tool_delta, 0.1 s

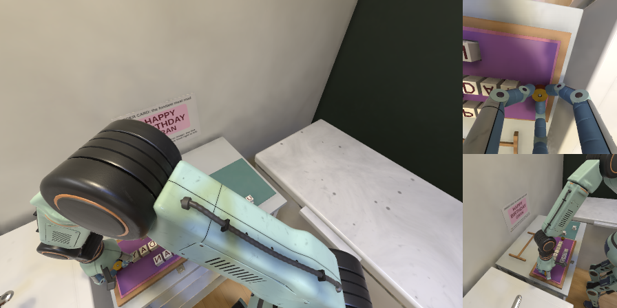R -356 677 154, -1 100 1, -98 -1 -22, 20, tips 0 -17 146, 15 10 146, -15 10 146. Base. Camera 1544, 0 73 68, 100 0 0

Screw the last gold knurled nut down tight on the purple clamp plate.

R500500500501501560485t500517491i482489489m519486488 B500500500
